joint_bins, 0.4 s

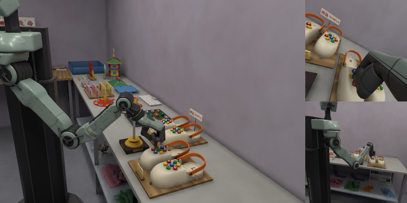R joints -68 38 98 9 -94 -10, 283 651 107, 2 9 -100, 13 99 9, 0, tips 27 53 96, 23 58 149, 8 52 90, -14 49 80. Torso joints 494. Base. Camera 1264 453 667, -93 17 -33, 16 99 4

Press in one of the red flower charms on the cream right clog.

126 126 129 121 130 135 0 128 128 128 128 128 128 128 128 128 128 128 128 128 128 128 128
